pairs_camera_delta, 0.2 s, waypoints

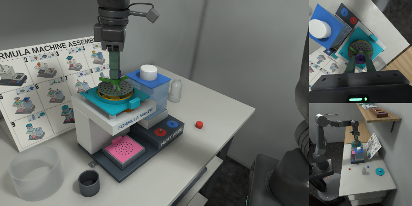R -102 -82 551, -9 84 54, 6 55 -83, 28. Base. Camera 516, 9 -84 -54

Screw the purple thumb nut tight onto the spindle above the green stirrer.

position x=+1 y=+1 z=+0 rotation rx=+0.0 ry=-0.1 rz=-0.4 grip=+10 | base forward=+0 left=+0 turn_left=+0.0
